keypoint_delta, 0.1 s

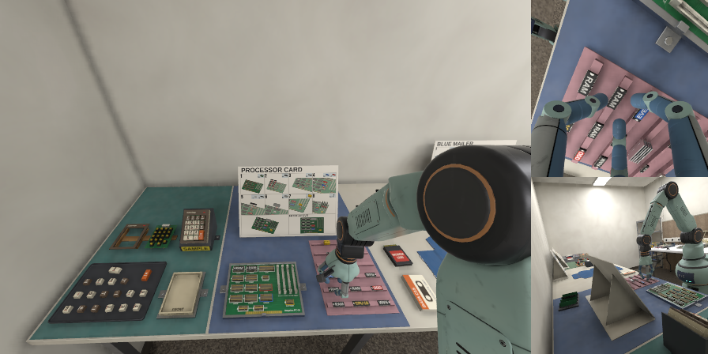R 227 648 336, 0 100 -1, -4 1 100, 33, tips 0 -25 147, 21 12 146, -21 12 147. Base. Camera 690, 0 56 83, 100 0 0

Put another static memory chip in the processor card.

R499513499500500500500500500t500500500i500500500m500500500 B500500500
